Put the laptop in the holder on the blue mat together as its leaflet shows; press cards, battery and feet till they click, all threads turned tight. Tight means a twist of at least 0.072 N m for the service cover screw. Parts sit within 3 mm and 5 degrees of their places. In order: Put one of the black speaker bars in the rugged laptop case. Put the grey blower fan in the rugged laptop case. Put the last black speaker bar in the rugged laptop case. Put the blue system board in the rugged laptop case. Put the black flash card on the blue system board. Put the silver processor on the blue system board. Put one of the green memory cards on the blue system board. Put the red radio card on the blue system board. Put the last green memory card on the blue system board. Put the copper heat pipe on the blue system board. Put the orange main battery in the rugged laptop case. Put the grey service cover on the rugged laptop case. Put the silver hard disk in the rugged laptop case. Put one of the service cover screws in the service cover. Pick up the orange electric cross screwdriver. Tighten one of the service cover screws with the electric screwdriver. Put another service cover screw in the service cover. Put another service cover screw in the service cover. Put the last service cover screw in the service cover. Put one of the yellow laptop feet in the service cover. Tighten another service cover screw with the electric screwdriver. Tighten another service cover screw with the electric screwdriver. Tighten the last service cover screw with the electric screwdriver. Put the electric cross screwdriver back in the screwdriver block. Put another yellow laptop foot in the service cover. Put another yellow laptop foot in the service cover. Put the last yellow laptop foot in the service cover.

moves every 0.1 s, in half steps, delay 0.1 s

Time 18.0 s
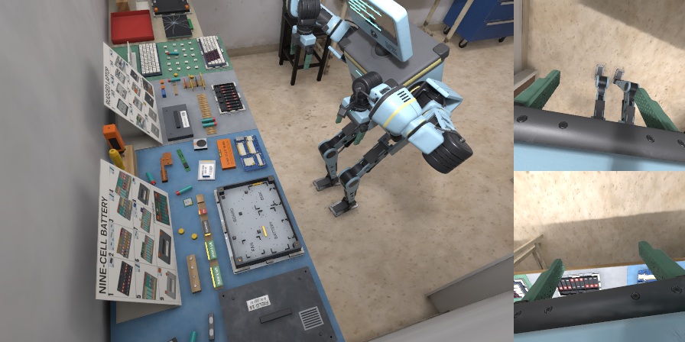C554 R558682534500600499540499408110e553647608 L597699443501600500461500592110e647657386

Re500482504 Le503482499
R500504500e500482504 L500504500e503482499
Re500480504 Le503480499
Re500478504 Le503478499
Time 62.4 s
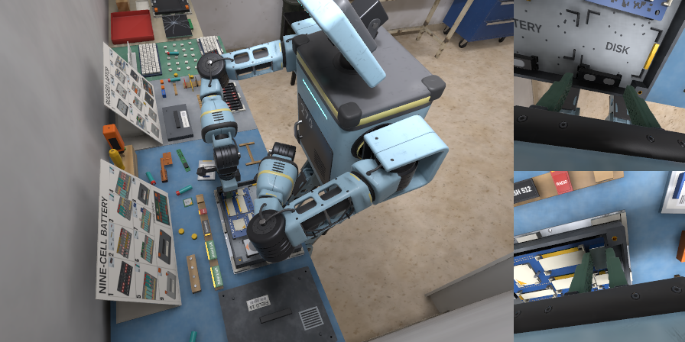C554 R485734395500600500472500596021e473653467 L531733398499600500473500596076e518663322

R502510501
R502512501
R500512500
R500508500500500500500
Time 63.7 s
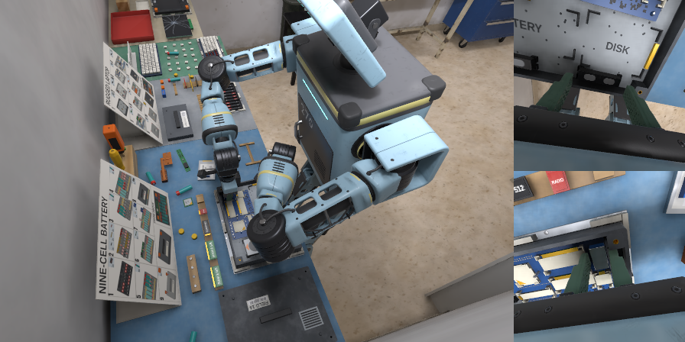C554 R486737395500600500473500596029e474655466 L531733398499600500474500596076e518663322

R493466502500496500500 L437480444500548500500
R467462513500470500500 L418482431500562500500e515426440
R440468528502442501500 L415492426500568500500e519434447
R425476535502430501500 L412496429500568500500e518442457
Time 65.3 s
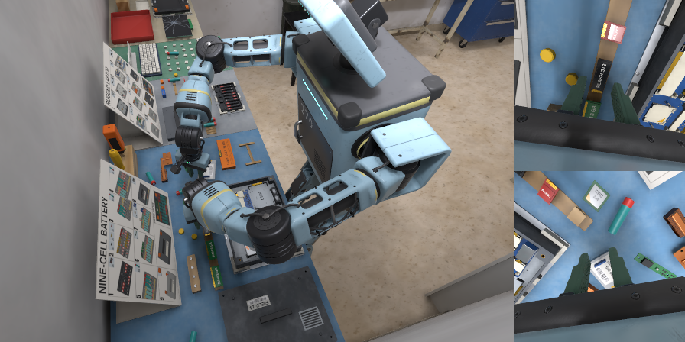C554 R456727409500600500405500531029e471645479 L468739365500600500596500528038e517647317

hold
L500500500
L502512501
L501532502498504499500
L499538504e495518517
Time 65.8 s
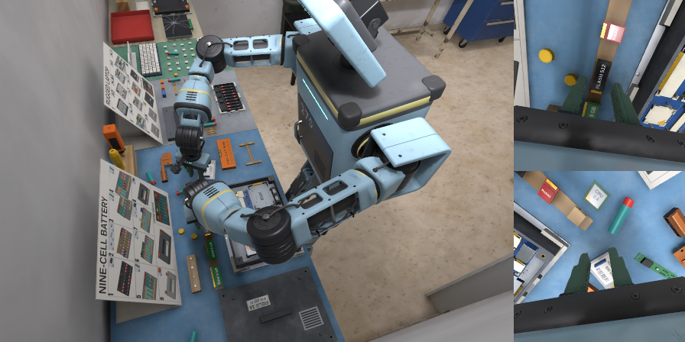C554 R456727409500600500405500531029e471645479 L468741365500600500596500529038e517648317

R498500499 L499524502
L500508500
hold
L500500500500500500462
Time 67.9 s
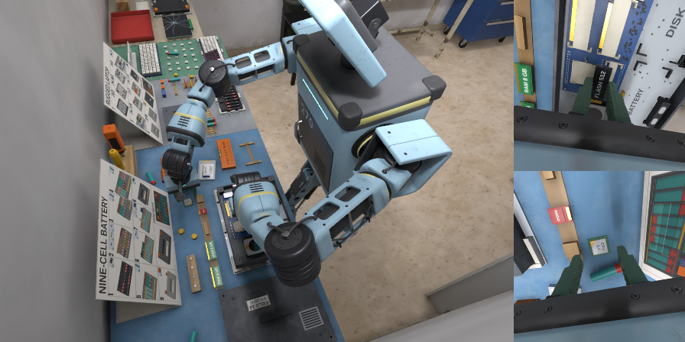C554 R447737392500600500406500465052e475654459 L506732368499600500596501528021e526640303

R500500500 L506512502500498500500
hold
hold
hold
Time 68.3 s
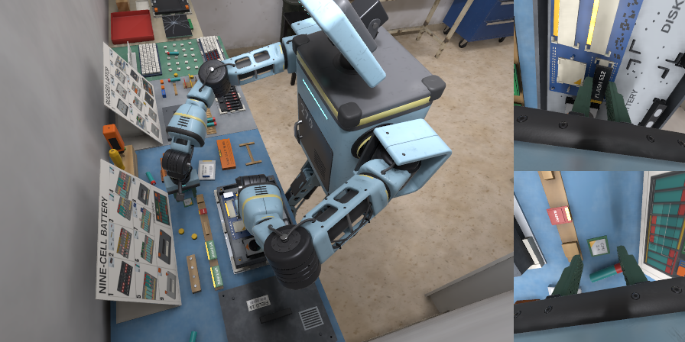C554 R447737392500600500406500465052e475654458 L509735368500600500596500528021e526642303

R502518501500500500494 L501512498500502500500
R501534502500502500500 L501522498502504501500
R501542502 L500520500502504501500
R500538500 L498512499
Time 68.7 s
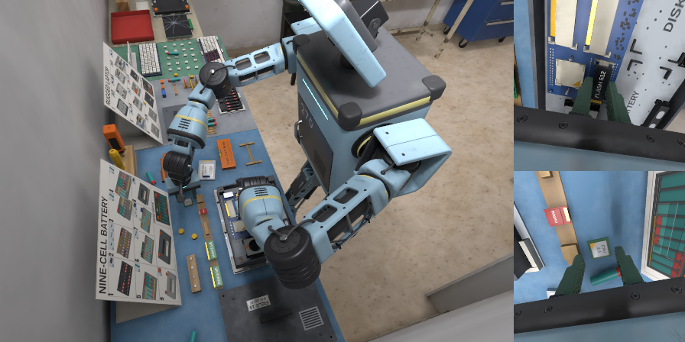C554 R448741393500600500406500466046e476656458 L509738368500600500596500527021e526643303

R502528501 L500512500
R499514502 L502512501
L500508500
L500508500
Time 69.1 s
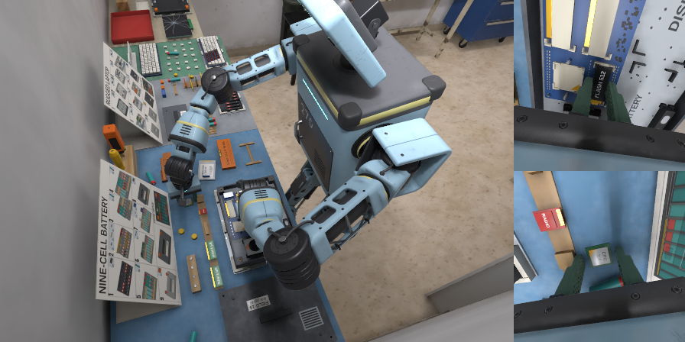C554 R448746393500600500406500466046e477660456 L509740368499600500597501526021e526645303

hold
hold
R500506500499500502478
hold
hold
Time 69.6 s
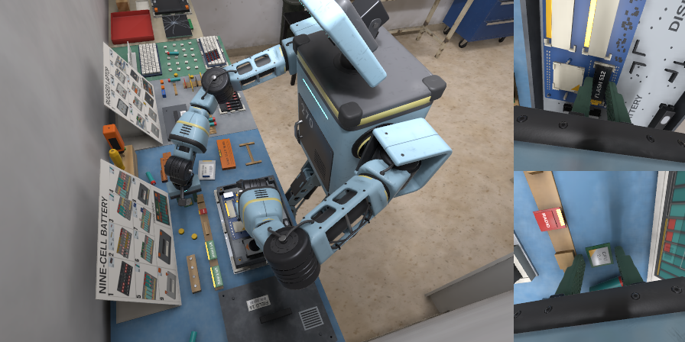C554 R448746393501600500406501466039e477660457 L509740368499600500597501526021e526645303

hold
hold
hold
R496496499500500500496
R498482499
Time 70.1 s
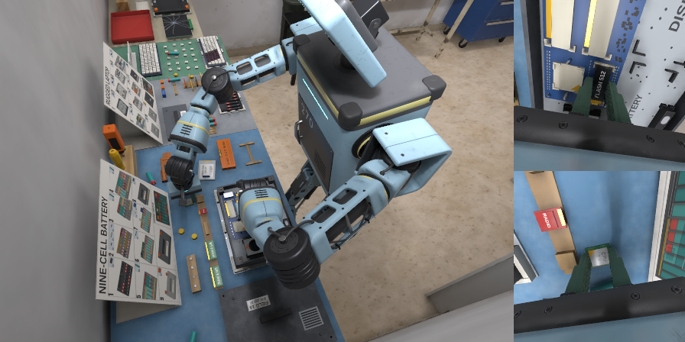C554 R448746393500600500406500466027e477660457 L509740368499600500597501526021e526645303

R498476499
R498484501
hold
hold
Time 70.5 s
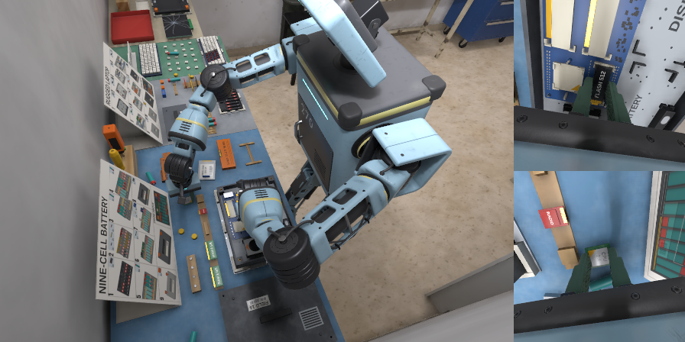C554 R448743393500600500406500466027e476658458 L509740368499600500597501526021e526645303

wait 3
L500504500
L500502500501500498510
L500502500500500500506
hold
hold
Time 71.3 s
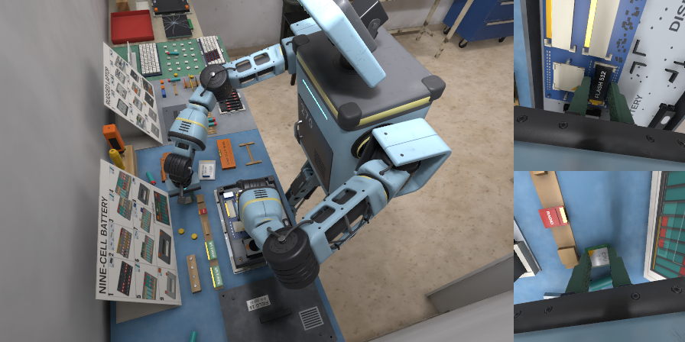C554 R447743393500600500406500466027e476658458 L508740368499600500597501526027e526645303

L500494500
L502470501
R505496497 L498448493
R522462488500502500500 L473452455e525454470
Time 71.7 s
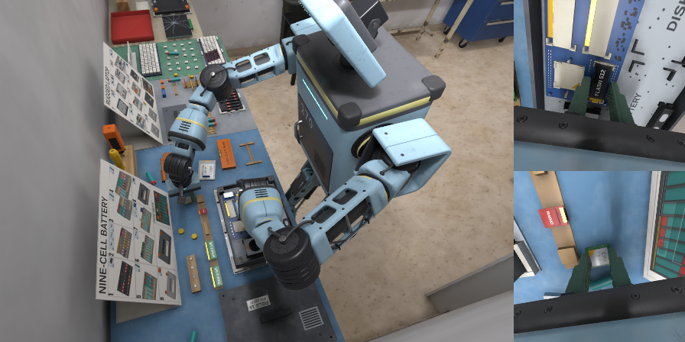C554 R447743393500600500406500466027e476658458 L509737368499600500597501526027e526643302

R542432477 L447468416501498498519e542460456
R570436458500502500500 L435482394e547474453
R600462443501504498500 L434496389e540488462
R610480436500504500500 L432506389500498500500e533498472
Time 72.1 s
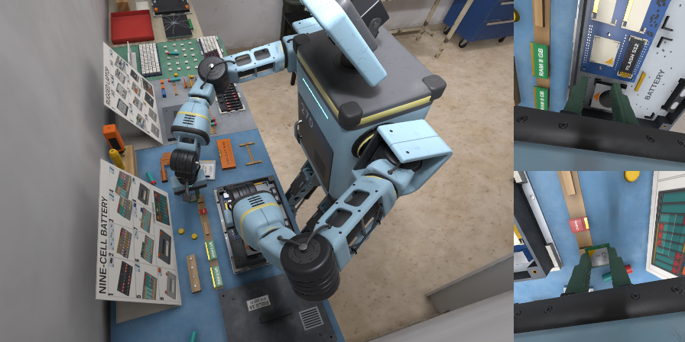C554 R457732387500600499406499467027e474651458 L499729352500600500596500527041e534635294

R610488436500504500500 L432510391e524504482
R612502436501504498500 L442530404e509520492
R609510438501504498500 L453548424500498500500e498530501
R592510447 L473544455
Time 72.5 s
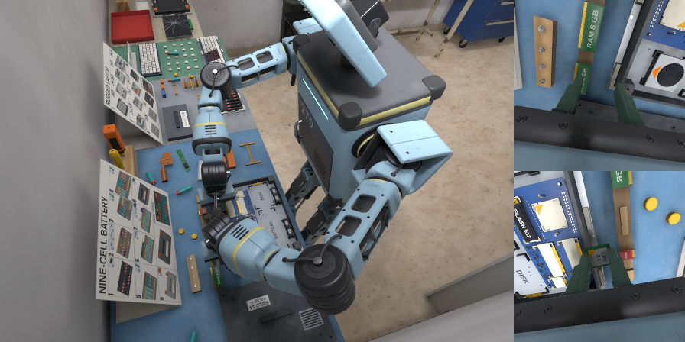C554 R481729373500600500405500470027e478650446 L485733329500600500596500528046e539637290

R567510461499502502500 L488528482
R540514478 L499516498498500501500
R517512490
R505506497499500498500
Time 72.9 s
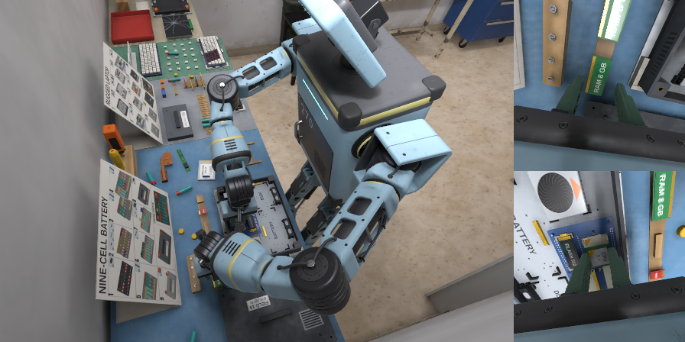C554 R497731364499600500404499472027e484652436 L481740323500600500596500529046e538641291

hold
R500502500500500500500
hold
R500500500
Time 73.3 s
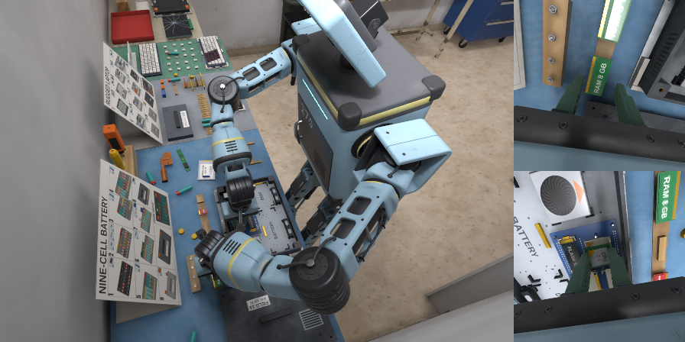C554 R497732364500600500404500472027e484653436 L481740323500600500596500529046e538641291

hold
R500502500 L499504502
R500512500 L496522499500504500500
R500522500500502500500 L494538498
R498520499 L496530499502504501500
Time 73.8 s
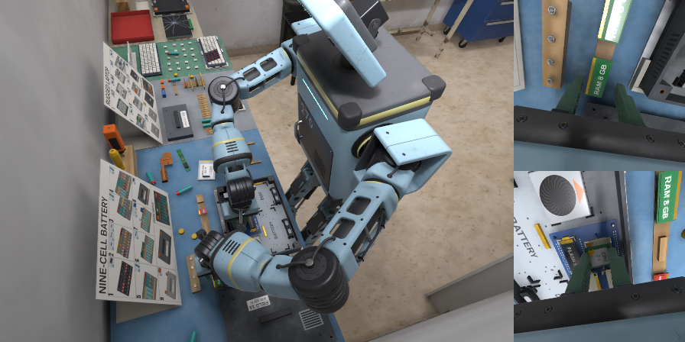C554 R497733364500600500404500472027e484654435 L481741323500600500596500528046e537642292

R498512499 L498514499
R500508500 L501504498500500500500
R502510501 L502502501
hold
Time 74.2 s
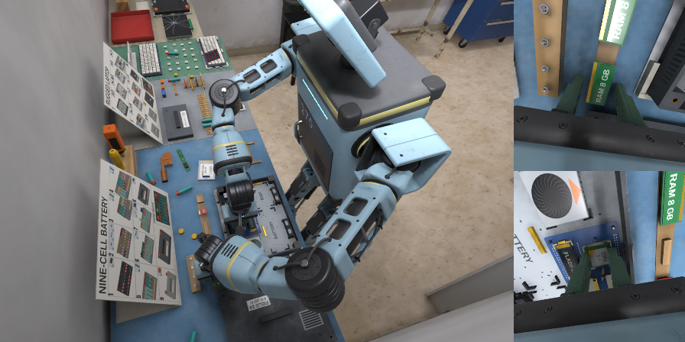C554 R497737364500600500404500473027e485656435 L480746323500600500597500526046e536645292

hold
L500500500500500500472
hold
hold
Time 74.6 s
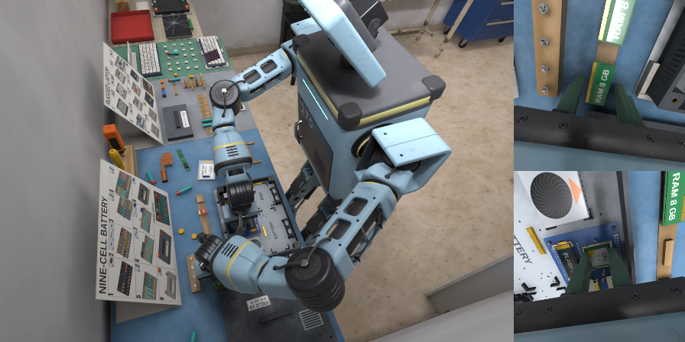C554 R497737364500600500404500473027e485656435 L480746323500600500597500526038e536645292

hold
L498498499
L500484500
L500472500
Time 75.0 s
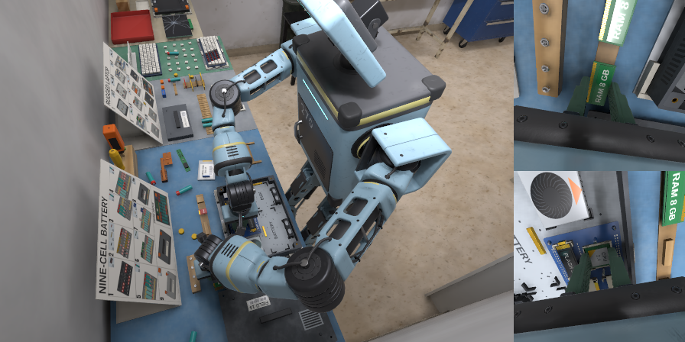C554 R497737364500600500404500473027e485656435 L480745323500600500597500526029e536645292

L500480500
hold
L500500500
hold
R500502500500500500510
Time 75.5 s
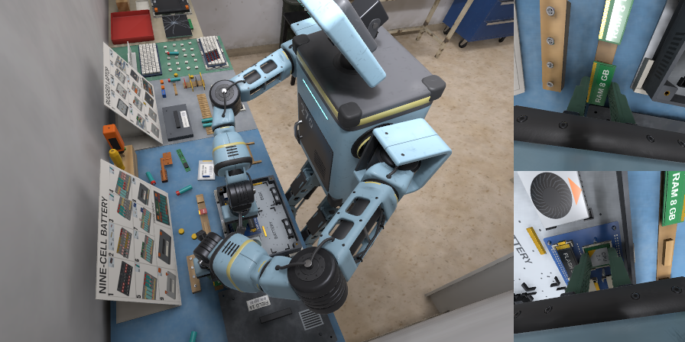C554 R497737364500600500404500473027e485656435 L480742323500600500596500526029e537643292

R500502500500500500507
hold
hold
R500500500
R502484501
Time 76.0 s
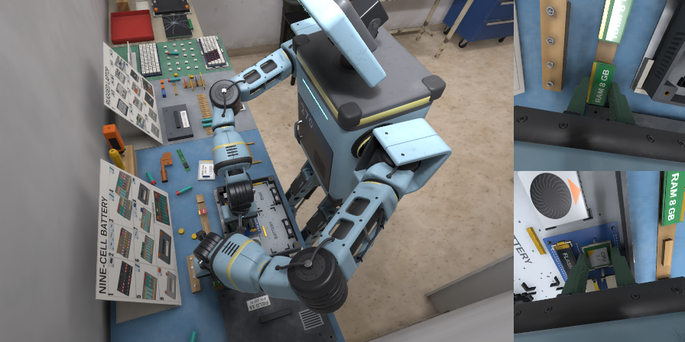C554 R497737364500600500404500473033e485656435 L480742323500600500596500526029e537643291

R493464504
R452460522
R413472542500500500513
R391486554
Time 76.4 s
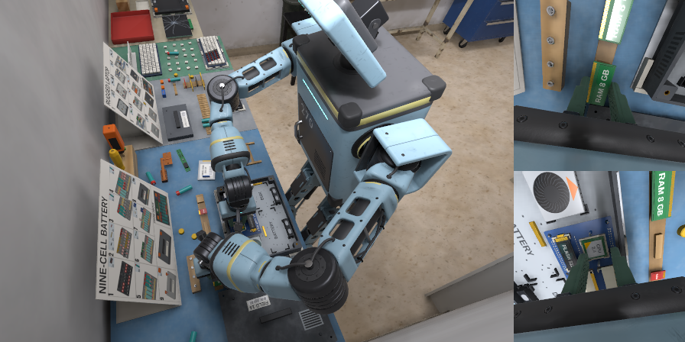C554 R493731366500600500404500472034e482652438 L480742323500600500596500526029e537643291

R388502555
R398522550500498500500
R418540541
R451538525
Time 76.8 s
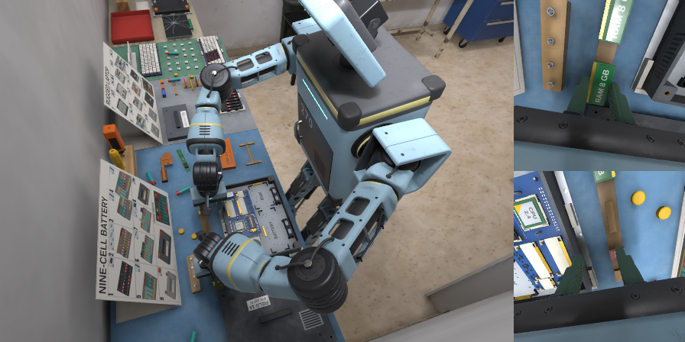C554 R470732377500600500404500472047e477652450 L480742323500600500596500526029e537643291

R482528512
R496514501
hold
hold
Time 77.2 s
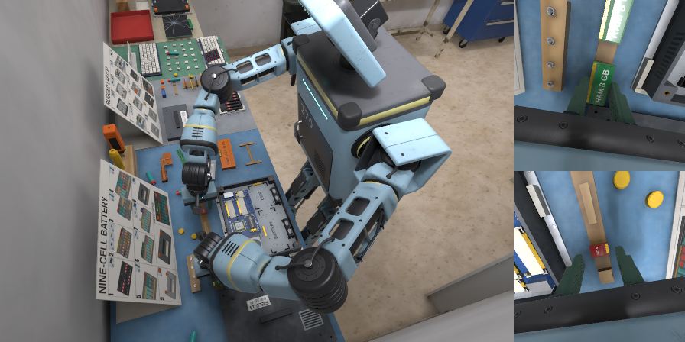C554 R463738381500600500404500472047e477655451 L480742323500600500596500526029e537643291

hold
R501518502
R501534504502502501500
R501530502
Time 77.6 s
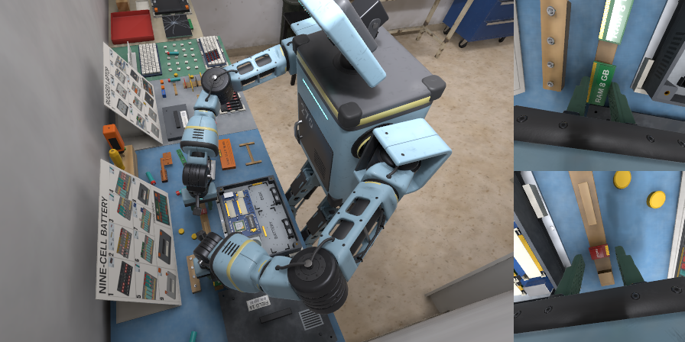C554 R463741381500600500404500472047e477656451 L480742323500600500596500526029e537643291

R500514500
hold
R500502500500500500472
hold
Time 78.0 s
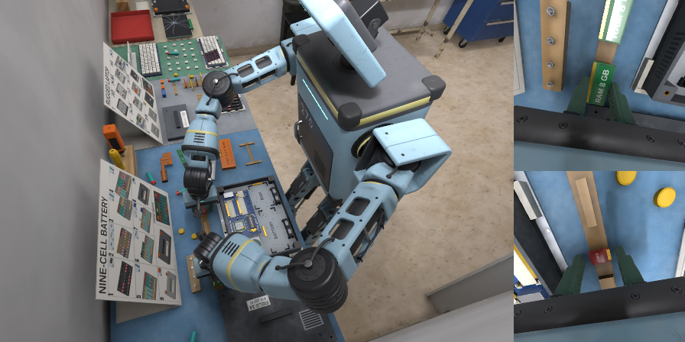C554 R463744381500600501404500473047e478659450 L480742323500600500597500526029e537643291

hold
hold
R498496499 L501494504
R498484499 L504464528e496474501
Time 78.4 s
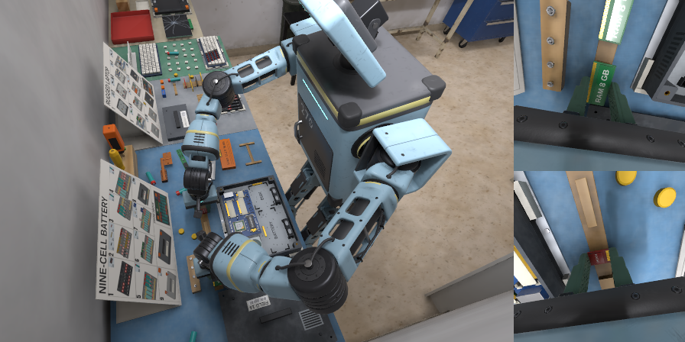C554 R463744381500600501404500473029e479659450 L480742323500600500596500526029e537643291

R499466504 L510434559e490456505
R495442524 L515440594
R488426549 L520464620
R480440577 L521484631499498498500
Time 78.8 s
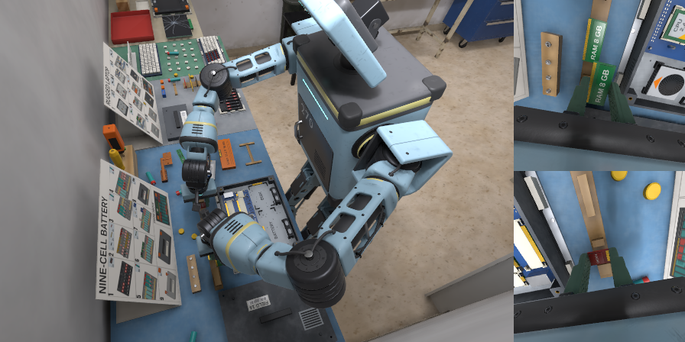C554 R462734385499600500404499473029e476654454 L483731339499600500596501526029e535636293

R476466597e479462594 L520496633e440498564
R477484593 L520506633e439506574
R480492577501500498500 L518510626e445514576
R488498551 L516518604e455520568
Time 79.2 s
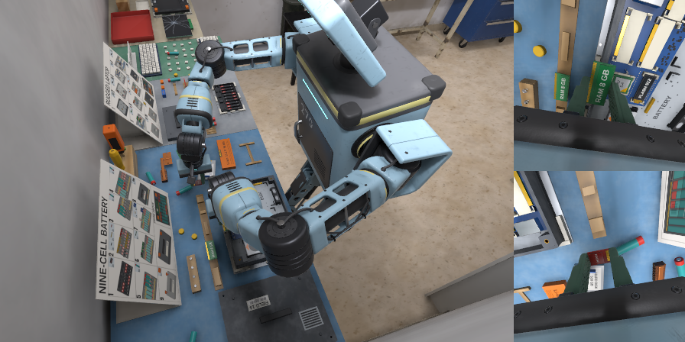C554 R457727404499600500404499472029e472645473 L487730368500600499596500527029e522636307

R493502525 L512522574500498500500
R495502509 L507518541
L502514515
R500500500 L499508502
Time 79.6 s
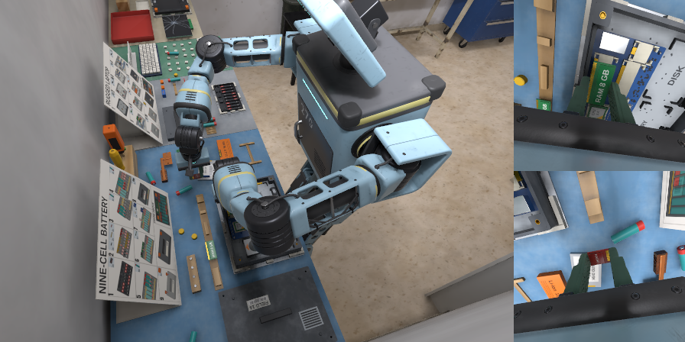C554 R455727409500600500404500472029e471645479 L489734382500600499596500528029e515641319

L500504500
hold
hold
hold
L502512501502502501500
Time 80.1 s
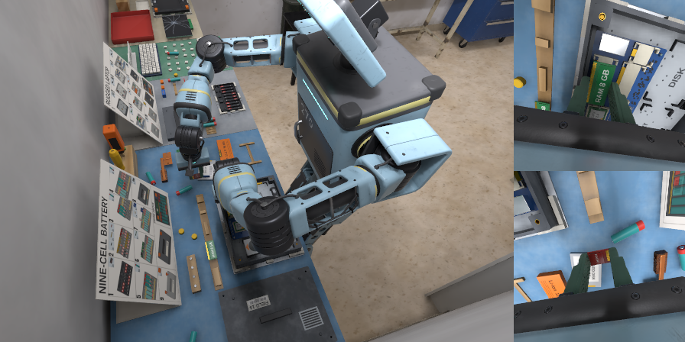C554 R455727409500600500404500472029e471645479 L489735382500600500596500528029e515642319

L501522502501504502500
L502520501
L500512500
L500508500
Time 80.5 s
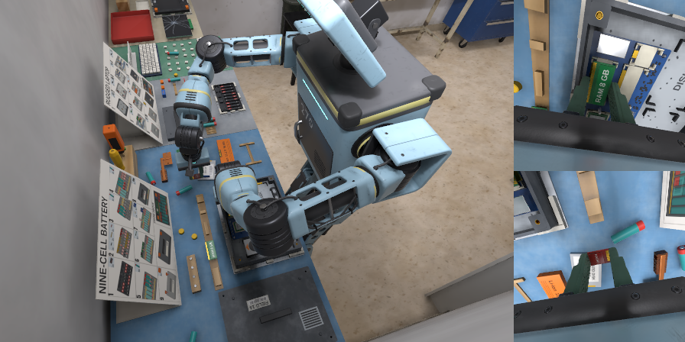C554 R456727409500600500404500472029e471645479 L490738383499600500596501526029e515644319

L499508502
L500510500
L500510500
L500510500
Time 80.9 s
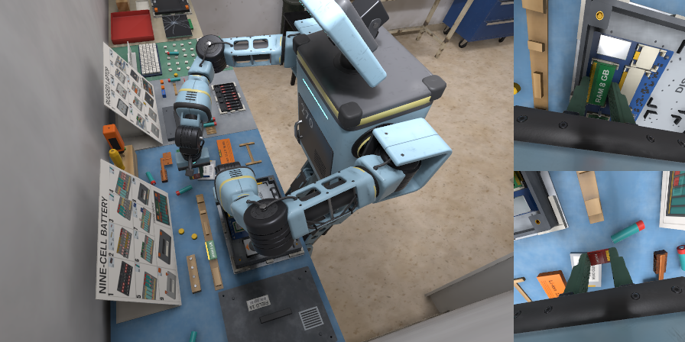C554 R456727409500600500404500472029e471645479 L490740383499600500596501527029e515645320

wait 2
L500506500
L500502500500500500510
L500502500500500500505
hold
